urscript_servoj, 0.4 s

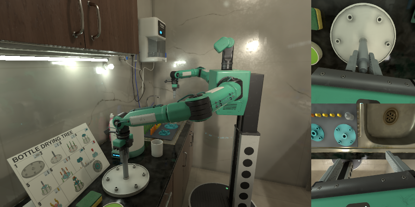R joints 125 77 -120 126 -82 88 -133, 437 -379 291, 0 0 -100, 0 -100 0, 110. L joints 84 59 -98 71 91 -76 -5, 648 527 130, 0 0 -100, -29 -96 0, 27. Torso joints 755. Base. Camera 356 1268 609, 16 -96 -23, -99 -16 -2
servoj([2.1751, 1.3377, -2.1028, 2.1951, -1.4305, 1.5407, -2.3235]) # right
rq_move(0) # right
servoj([1.4604, 1.0370, -1.7096, 1.2474, 1.5932, -1.3314, -0.0839]) # left
rq_move(193) # left
set_torso([0.755])
set_base([0.000, 0.000, 0.0000])

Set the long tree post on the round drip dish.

servoj([2.1755, 1.3346, -2.1023, 2.1939, -1.4286, 1.5411, -2.3221]) # right
servoj([1.4727, 1.0376, -1.7347, 1.2409, 1.6151, -1.3163, -0.9793]) # left
rq_move(255) # left
set_base([0.000, 0.000, 0.0001])
